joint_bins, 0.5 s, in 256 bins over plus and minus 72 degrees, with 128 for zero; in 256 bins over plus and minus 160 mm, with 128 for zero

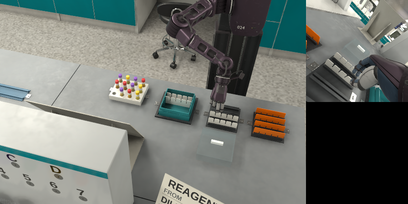R joints 97 39 -115 108 48 -66 94, 543 -125 74, 0 0 -100, 98 -17 0, 13, tips 12 27 104, 20 52 105, 6 52 105, -8 34 55, -18 33 50. Torso joints 667. Base. Camera 1581 -300 1158, -69 -8 -72, -11 99 -1

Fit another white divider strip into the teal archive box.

120 121 129 120 124 129 131 41 128 128 128 128 128 128 128 128 128 128 128 128 128 128 128 128 128 128 128
